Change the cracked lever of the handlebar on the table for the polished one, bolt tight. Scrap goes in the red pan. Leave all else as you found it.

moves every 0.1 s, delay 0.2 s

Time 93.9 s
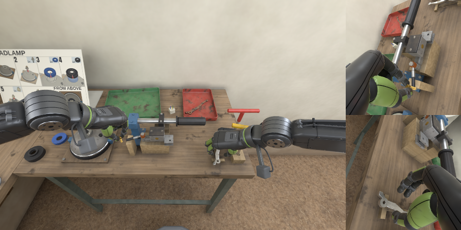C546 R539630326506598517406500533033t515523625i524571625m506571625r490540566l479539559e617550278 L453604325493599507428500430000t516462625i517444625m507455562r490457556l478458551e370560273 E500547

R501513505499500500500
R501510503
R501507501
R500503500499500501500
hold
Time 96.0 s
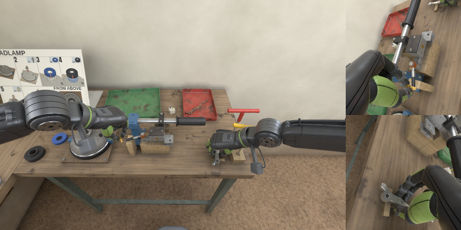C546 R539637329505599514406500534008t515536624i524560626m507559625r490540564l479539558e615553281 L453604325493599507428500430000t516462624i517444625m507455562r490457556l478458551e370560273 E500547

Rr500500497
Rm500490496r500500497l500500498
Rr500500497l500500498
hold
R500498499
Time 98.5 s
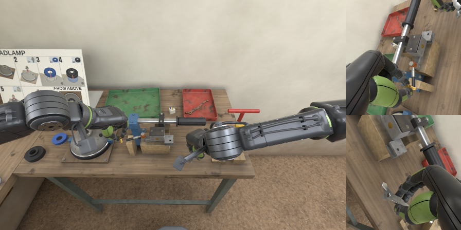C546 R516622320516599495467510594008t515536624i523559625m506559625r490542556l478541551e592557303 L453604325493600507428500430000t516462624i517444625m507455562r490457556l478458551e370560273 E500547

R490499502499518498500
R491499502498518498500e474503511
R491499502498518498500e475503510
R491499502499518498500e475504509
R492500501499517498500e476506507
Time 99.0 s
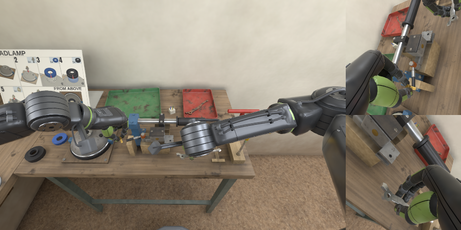C546 R511623321516598487501513599008t515536624i523559625m506559625r490543556l478541551e578560310 L453605325493600507428500430000t516462624i517444625m507455562r490457556l478458551e370560273 E500547

R493499503499516499500e481501506
R495500505499514499500e483495505
R498499507500511499500e488491504
R500498507500508499500e493492502 Le499496500
R501499504e497496501
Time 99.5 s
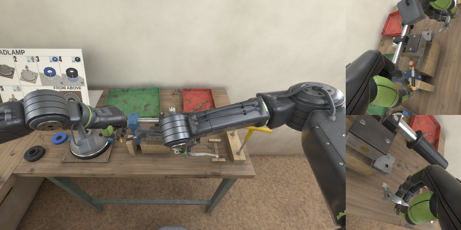C546 R507622323514597481528514595008t515536624i523559625m506559625r490543556l478541551e569558313 L453604325493599507428500430000t516462624i517444625m507455562r490457556l478458551e370560273 E500547

hold
hold
hold
hold
R500501502500500497500
R499503504500500493500
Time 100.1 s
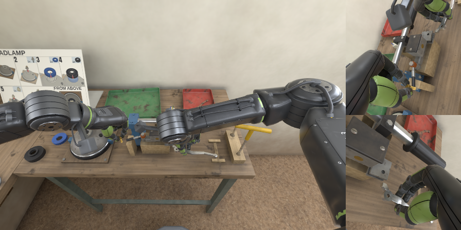C546 R507622325514597480532515594008t515536624i523559625m506559625r490543556l478541551e568558313 L453604325493600507428500430000t516462624i517444625m507455562r490457556l478458551e370559273 E500547

R499502505
R499500504
R498498502
R497497500
R497496500
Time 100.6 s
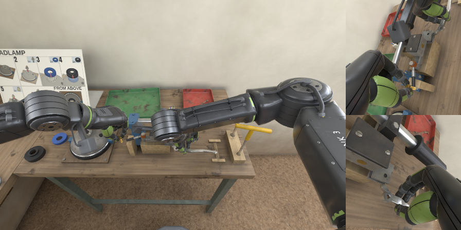C546 R507623327520596480533513594008t514536624i523558625m506559625r490543556l478541551e564558314 L453604325493600507428500430000t516462624i517444625m507455562r490457556l478458551e370559273 E500547

R497496500
R497497499
R498497499
R501498499501500500500
R503499500502500500500
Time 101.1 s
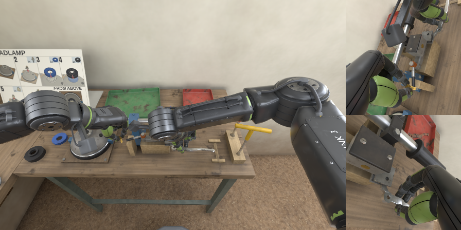C546 R505622327520596480532513594008t514536624i523558625m506559625r490543556l478541551e562557314 L453604325493600507428500430000t516462624i517444625m507455562r490457556l478458551e370559273 E500547

R504500499504500500500
R504501499507500500500
R504502499509500500500
R503502499508500500500
R501501499505500500500
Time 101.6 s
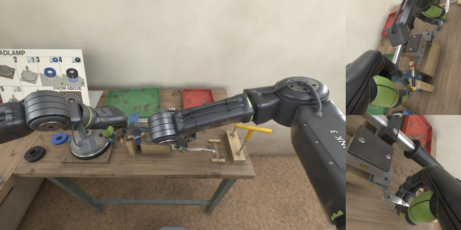C546 R506623328520597487532506594008t514536624i523558625m506559625r490543556l478541551e562558314 L453604325493600507428500430000t516462624i517444625m507455562r490457556l478458551e370559273 E500547

hold
hold
hold
R500499503500503500500
R499499507500506500500
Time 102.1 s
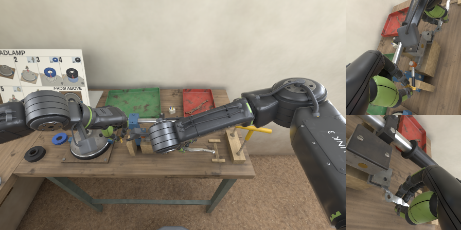C546 R506623328520598493532500595008t514536624i523558625m506559625r490543556l478541551e562558314 L453604325493600507428500430000t516462624i517444625m507455562r490457556l478458551e370559273 E500547

R497499507
R495499505
R494499504
R494500504
R495500505
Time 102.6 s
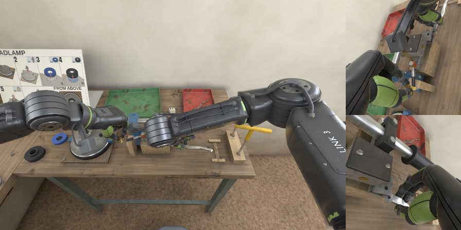C546 R504623331520598492537500593008t514536624i523558625m506559625r490543556l478541551e559559314 L453604325493600507428500430000t516462624i517444625m507455562r490457556l478458551e370559273 E500547

R496499505
R498499504e497495501
R499499502e497496500
Le499499499
hold
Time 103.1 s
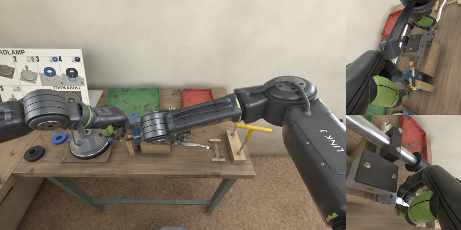C546 R502623334520598492537500593008t514536624i523558625m506559625r490543556l478541551e557558315 L453604325493600507428500430000t516462624i517444625m507455562r490457556l478458551e370559273 E500547

Rt504519493i499491497
hold
hold
Rt502515495i499493497m500492496
Rt500505499i499498499m500497499
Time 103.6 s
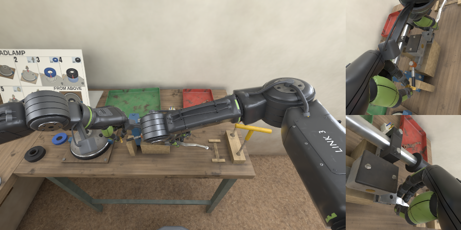C546 R501624334520598492537500593008t515535624i524558625m506558625r490543556l478541551e557558315 L453604325493600507428500430000t516462624i517444625m507455562r490457556l478458551e370560273 E500547

Rt500499500i500501500m500501500
Rt500497500i500503500m500503500
Rt500495500i500505500m500505500
Rt500487499i500513500m500513500r500498504l500500503
Rt501490499i500510500m500510500l500499503
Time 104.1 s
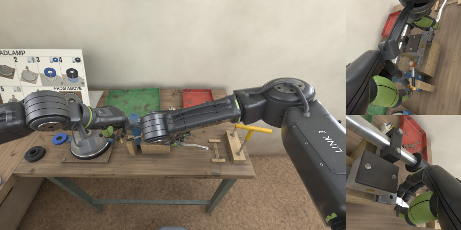C546 R501624334520598492537500593015t514532625i524562625m506562625r490543556l478541551e557558315 L453604325493600507428500430000t516462624i517444625m507455562r490457556l478458551e370560273 E500547

Rt501494500r500498507l501498506
hold
Rr500500504l500500503
Rr500500502l500500502
Rr500500502l500500502
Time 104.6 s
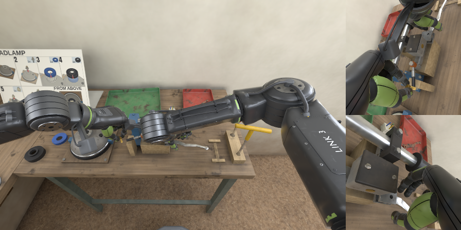C546 R501624334520598492537500593035t515522625i524572625m506572625r490541564l479540558e557558315 L453604325493600507428500430000t516462624i517444625m507455562r490457556l478458551e370560273 E500547

hold
Rr500500501
R501498499
R501494499
R502488499
R506478498e504481501
R511468497e509468499
R519462496e516457496
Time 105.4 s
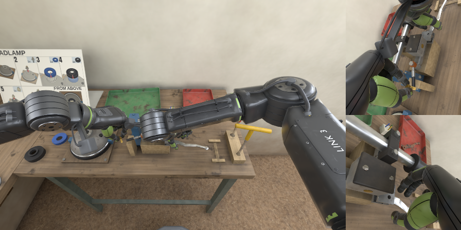C546 R502618334520598492537500593035t515522625i524572625m506572625r490540566l479539559e558554315 L453604325493600507428500430000t516462624i517444625m507455562r490457556l478458551e370560273 E500547

R526459496e521448491 L503498499
R533460498500501500500e528451487 L512499500501498500500
R537463499e535466484 L523502500500496500500
R540466499e540478482 L536501502500494500500
R542470499 L544501503500493500500
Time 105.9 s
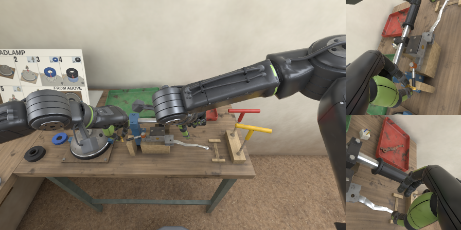C546 R514600332519598493538499593035t515522625i524572625m506572625r490540566l479539559e572532309 L457605325493599507430500429000t516462624i517444625m507455562r490457556l478458551e373561278 E500547

R545475498500497503500 L548501503500493500500
R548481497501494506500 L548502502500492500500
R551487496502492508500 L547504504501492500500
R551492495503491508500 L543507507501494500500
R548494495503492508500 L533512513500497500500
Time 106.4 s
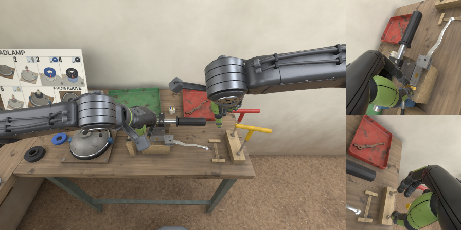C546 R537587331514599495532501595035t515522625i524572625m506572625r490540566l479539559e601530292 L480606327492600506440500420000t516462624i517444625m507455562r490457556l478458551e395566300 E500547

R542496496502493507500 L522516516e522507511
R531497498501495506500 L511517512
R520497498501497504500 L504514506501500500500
R509498498 L500508502
R502499499 L499502500
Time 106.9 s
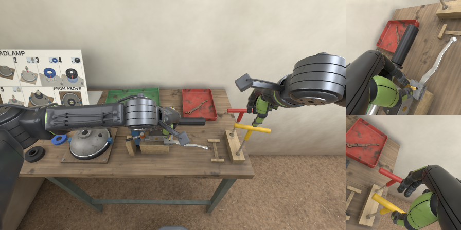C546 R559585330500600500519500598035t515522625i524572625m506572625r490540566l479539559e621540268 L493615333491599505443499418000t516462624i517444625m507455562r490457556l478458551e406571307 E500547

R500499500500500500500
hold
hold
hold
hold
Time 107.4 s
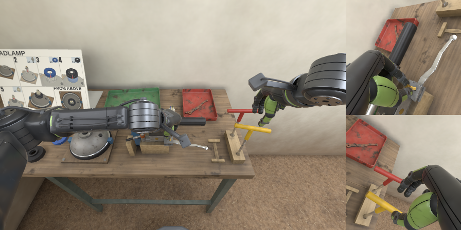C546 R560585330499600500519500598035t515522625i524572625m506572625r490540566l479539559e622540266 L493615334491599506443500418000t516462624i517444625m507455562r490457556l478458551e406571306 E500547

hold
R497499499 L497498499
hold
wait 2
L498499501
L498499502
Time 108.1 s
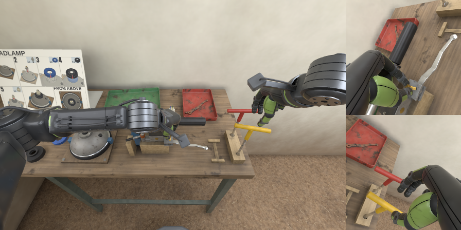C546 R560585330500600500519500598035t515522625i524572625m506572625r490540566l479539559e621540267 L493615333491599506443500418000t516462624i517444625m507455562r490457556l478458551e406571306 E500547

hold
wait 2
L499499498
L499499497
hold
hold
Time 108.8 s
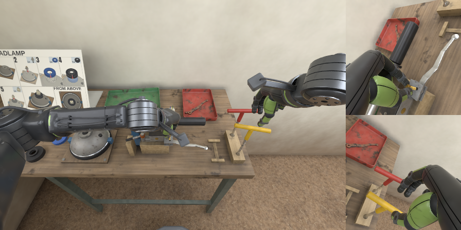C546 R560585330500600500519500598035t515522625i524572625m506572625r490540566l479539559e621540267 L492615334491599506443500418000t516462624i517444625m507455562r490457556l478458551e405571306 E500547

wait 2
L500500499
L500502500
L499504500
L499504499
L499505499
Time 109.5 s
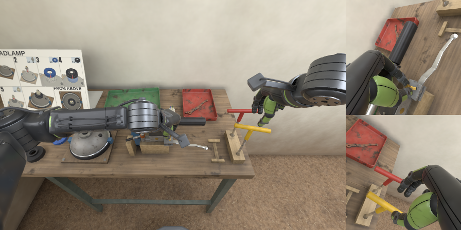C546 R560585330500600500519500598035t515522625i524572625m506572625r490540566l479539559e621540267 L492617334491599506443500418000t516462624i517444625m507455562r490457556l478458551e405572306 E500547

L499505499
L499505499
L499505499
L499505499
L499503499
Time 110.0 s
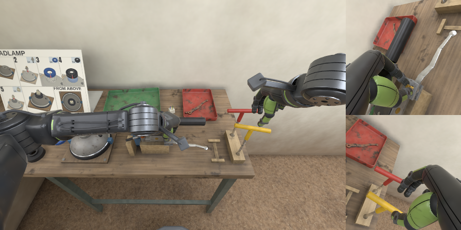C546 R560585330500600500519500598035t515522625i524572625m506572625r490540566l479539559e621540267 L492619334491599506443500418000t516462624i517444625m507455562r490457556l478458551e405573305 E500547

L499501499
hold
hold
R499504499499500501500 Lt501493498i500507498
R499511499498501502500 Lt500499500i500501500
R500518499496502503500 Lt500502500i500498500
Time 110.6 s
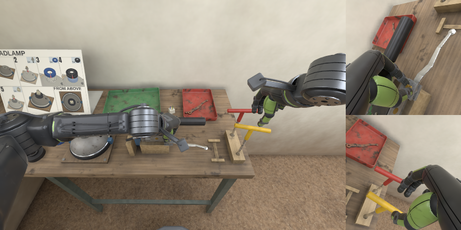C546 R560587330498600499519501598035t515522625i524572625m506572625r490540566l479539559e622541267 L492620334491599506443500418000t516462625i517444626m507455562r490457556l478458551e405574305 E500547

R500522499496503503500 Lt500504500i500496500
R500522499497502503500 L499498499t500511499i499489499m500500502r500501502l500501501
R499520498498501502500 L499495499t500512500i499486500m500503504r500502504l501503503
R499515498 L499489499t499508500i498489500m500500505r500501503l500501504
R498509497 L499485499i499497500m500500506r500501506l500501503
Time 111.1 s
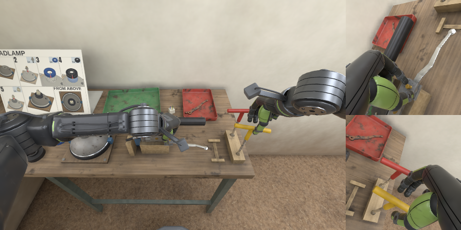C546 R560597330494600493522508597035t515522625i524572625m506572625r490540566l479539559e622545267 L492620334491599506443500418012t516472624i516434625m507456564r490459558l478460552e405574305 E500547

R498503498 L499485499t499500500i499501500m500500506l501501505
L499488499i500502500m500500502r500501505
L499493499m500500502r500500502l501500504
L499497499m500500502r500500502
R499499499
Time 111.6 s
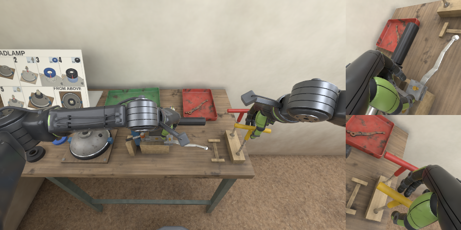C546 R560600329494600493522508597035t515522625i524572625m506572625r490540566l479539559e622545267 L492614334491599506443500418016t515475625i515431625m507457571r490460565l479461559e405571306 E500547

Lm500500502
Rt501508500i497497501m498496501
Rt500510499i499496500m498494498
Rt502516497i500493499m499493498
Rt502516496i500492498m500493497
Rt502515495i500493498m500493497
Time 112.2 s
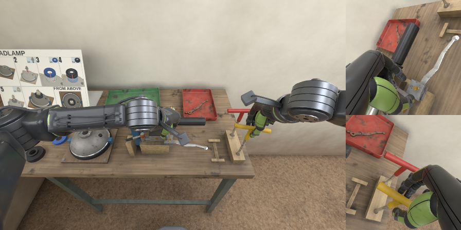C546 R560600329494600493522508597019t516533624i523567625m504566624r490540566l479539559e622546267 L492614334491599506443500418016t515475625i515431625m507457574r490460566l479461560e405571306 E500547

Rt502514495i499493498m500493497
Rt502515494i499493498m500493497
hold
hold
hold
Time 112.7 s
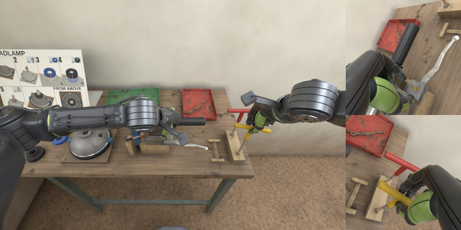C546 R560600329494600493522508597007t517541622i522562624m504563623r490540566l479539559e622546267 L492614334491599506443500418016t515475625i515431625m507457574r490460566l479461560e405571306 E500547

Rt501514494
R500497500 L499497499t500506500i500494500
R500491500 L499489499t500518500i500482500
R499483501 L497481499500501500500t500529500i500472500e497487502
R496468501e497487502 L491483499500507500500t500529498i500474499e487487496
R491456501501498499500e495481505 L484490499501514500500t500520498i500482498e476491488
R478454501501495499500e489479515 L480496500501517500500i500491498
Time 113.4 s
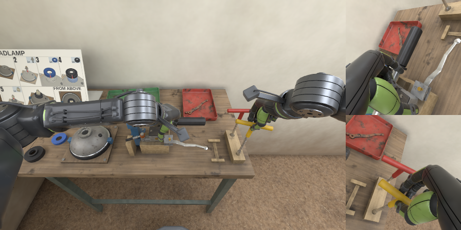C546 R559593330493600493522508597006t517541621i522563624m504562623r490540566l479539559e621543267 L491608334491599506440500420058t515503625i515403625m507457574r490460566l479461560e403567306 E500547

R465460500501493499500e483477523 L479499500500517500500
R459464500502492498500e478475527 L479499500500517500500
R457468500502491499500e475475527 L480498500501517501500
R454479501502492499500e471477529 L480498500501518501500
R450490501502493499500 L480499500500518500500
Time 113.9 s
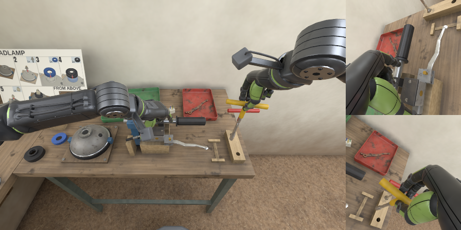C546 R543573331497600496510505599005t518542621i522563624m504562622r490540566l479539559e613530278 L481607335493599510418500443072t515512623i515394623m507457574r490460566l479461560e390564297 E500547

R447497502501493499500 L480499500500517500500
R446500502501493500500 L480499501501517500500
R446500502502493500500 L480499500501518501500
R448500502502493500500e457490524 L481499500501517501500
R452500501502493500500 L483499500501516500500
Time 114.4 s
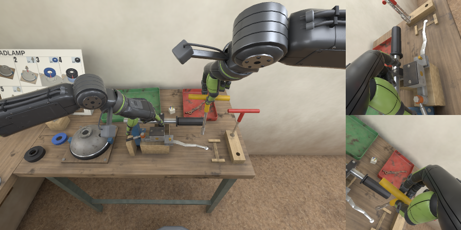C546 R515571333499600498497502600005t518542621i522563624m504562622r490540566l479539559e592523296 L470607335497599512404500472072t515512623i515394623m507457574r490460566l479461560e382562290 E500547

R459500501502494499500 L486500499500514500500
R469499500501496500500 L491506499500508501500
R480499500501498500500 L497510499500503501500
R491499500 L501507499
L502502499
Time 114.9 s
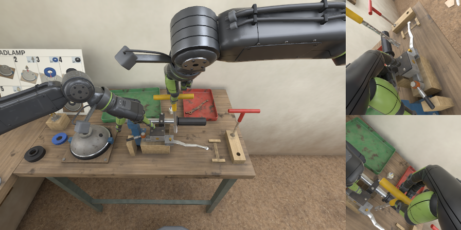C546 R495571334500600500488500599005t518542621i522563624m504562622r490540566l479539559e575520304 L464610336499599513400500492072t515512623i515394623m507457574r490460566l479461560e380564286 E500547

R501498499500499501500
L501499499
hold
hold
hold
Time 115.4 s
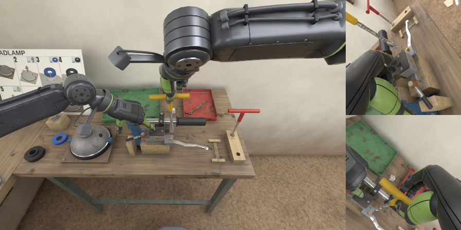C546 R494571334500600500487500599005t518542621i522563624m504562622r490540566l479539559e574520304 L464610336499599513400500492072t515512623i515394623m507457574r490460566l479461560e380564287 E500547

R502499499
R504499499 L503499499
hold
hold
hold
hold
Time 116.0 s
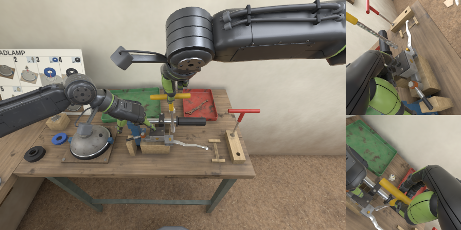C546 R495571334500600500487500599005t518542621i522563624m504562622r490540566l479539559e575521304 L465610336499599513400500492072t515512623i515394623m507457574r490460566l479461560e380564287 E500547

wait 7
R500503496499500501500
R498508494497500501500
R498508494497500501500
R499505496498500501500
R500502497
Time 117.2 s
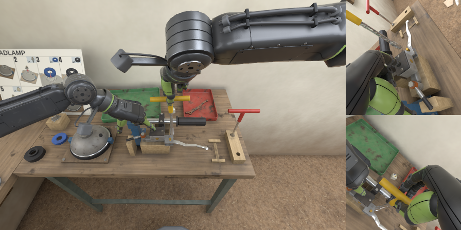C546 R494574333499600497487503599005t518542621i522563624m504562622r490540566l479539559e574522305 L465610336499599513400500492072t515512623i515394623m507457574r490460566l479461560e380564287 E500547

hold
hold
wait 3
R500500498
R499500497
hold
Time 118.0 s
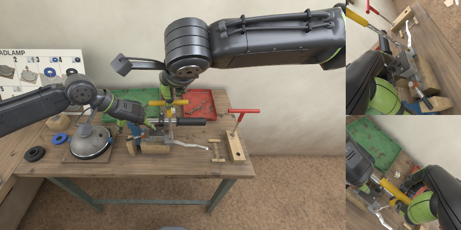C546 R493575332498600496487504599005t518542621i522563624m504562622r490540566l479539559e574523305 L465610336499599513400500492072t515512623i515394623m507457574r490460566l479461560e380564287 E500547

hold
hold
R501499499
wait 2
R500498499
hold
R500498498
hold
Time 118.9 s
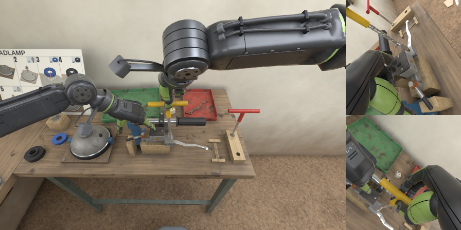C546 R493575332498600496487504599005t518542621i522563624m504562622r490540566l479539559e574523305 L465610336499599513400500492072t515512623i515394623m507457574r490460566l479461560e380564287 E500547

R501499499
hold
R501499499
hold
hold
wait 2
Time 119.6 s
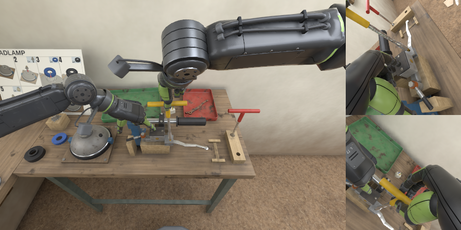C546 R492576332498600496487504599005t518542621i522563624m504562622r490540566l479539559e573523305 L465610336499599513400500492072t515512623i515394623m507457574r490460566l479461560e380564287 E500547

hold
R501500498
R501501498500501500500e499499500
R501500499500506500500e495496500
R501499500500510500500
R500499499500512500500
R500499499500512500500
R501499499501512500500
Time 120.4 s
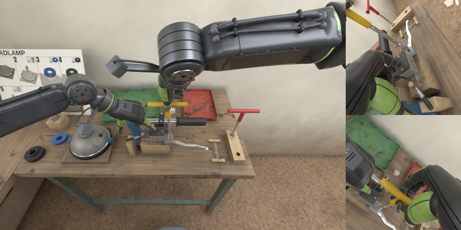C546 R492576332498600496497504600005t518542621i522563624m504562622r490540566l479539559e570521306 L465611336499599513400500492072t515512623i515394623m507457574r490460566l479461560e380564287 E500547

R501499499501512500500
R501499499500507500500
R501500499
hold
R501500499500500500500
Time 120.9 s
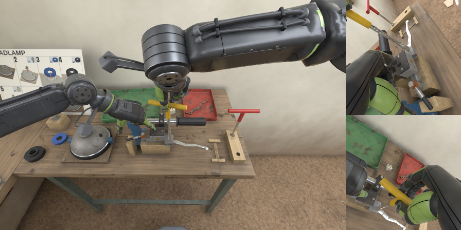C546 R492576332497600496514504599005t518542621i522563624m504562622r490540566l479539559e567520306 L465611336499599513400500492072t515512623i515394623m507457574r490460566l479461560e380564287 E500547

hold
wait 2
R502498498
R502496498
R501495499
R501494499 L501498499
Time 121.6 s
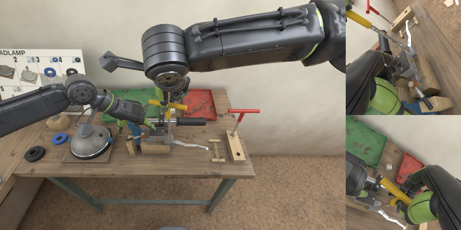C546 R492576331497600496514504599005t518542621i522563624m504562622r490540566l479539559e567520306 L465611336499599513400500492072t515512623i515394623m507457574r490460566l479461560e380564287 E500547

hold
hold
hold
hold
hold
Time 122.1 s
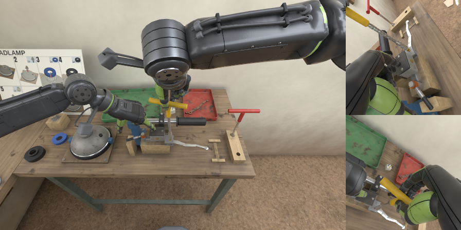C546 R492575331497600496514504599005t518542621i522563624m504562622r490540566l479539559e567520306 L465610336499599513400500492072t515512623i515394623m507457574r490460566l479461560e380564287 E500547

hold
hold
R502499500500495501500
R503499500500489502500
R505499500499487502500e517504497
R505499500499486502500
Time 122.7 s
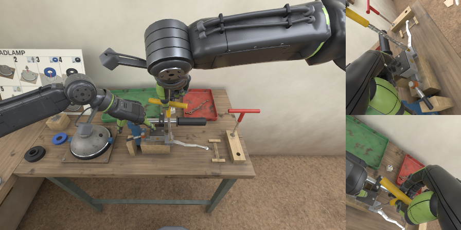C546 R493575332496600496507504600005t518542621i522563624m504562622r490540566l479539559e570521306 L465610336499599513400500492072t515512623i515394623m507457574r490460566l479461560e380564287 E500547

R505498500500486502500
R504499499500487502500
R503499499500490501500
R503499500500493501500
R502498499500496501500
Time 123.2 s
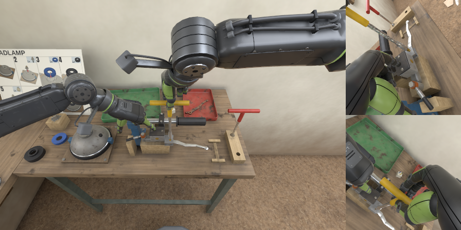C546 R494575332495600494483505598005t518542621i522563624m504562622r490540566l479539559e578524304 L465610336499599513400500492072t515512623i515394623m507457574r490460566l479461560e380564287 E500547

hold
hold
hold
hold
hold
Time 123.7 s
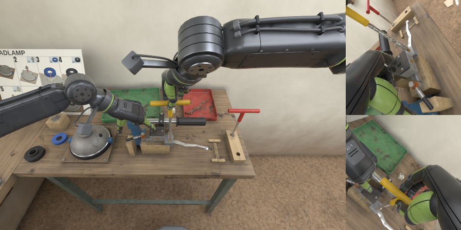C546 R495575332494600493479505598005t518542621i522563624m504562622r490540566l479539559e579525304 L465610336499599513400500492072t515512623i515394623m507457574r490460566l479461560e380564287 E500547

R501499499
R501500499
R501501499
R500502499
R500501499500505500500
R500500498500510500500
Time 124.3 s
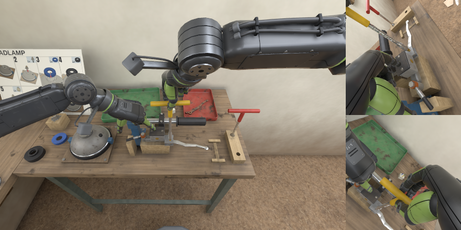C546 R495576332494600494480505598005t518542621i522563624m504562622r490540566l479539559e579525304 L465610336499599513400500492072t515512623i515394623m507457574r490460566l479461560e380564287 E500547

R500499498500512500500
R500499498500512500500
R500499498500513500500
R500500499500512500500
R501500499500507500500
